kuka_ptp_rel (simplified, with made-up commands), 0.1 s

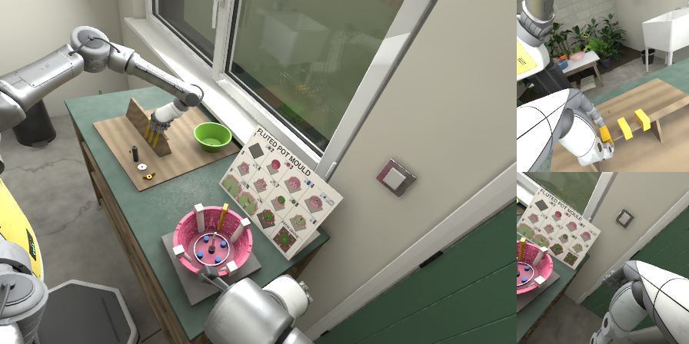R joints 60 125 -51 113 -69 56 -167, 449 -462 333, 0 0 -100, 100 0 0, 104, tips 9 -10 133, 25 112 135, 6 113 135, -11 113 131. L joints 93 54 -103 79 123 -106 -134, 608 368 114, -1 26 -97, 100 6 0, 15, tips 15 -29 134, 17 -72 136, 7 -47 80, -11 -44 71. Torso joints 652. Base. Camera 237 -513 867, 55 46 -70, 77 -60 22

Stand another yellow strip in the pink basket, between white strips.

L: GRIP(9.4)
L: SET_thumb({thumb_x 0.0, thumb_y -1.9, thumb_z 0.0})
L: SET_index({index_x 0.0, index_y 2.1, index_z 0.1})
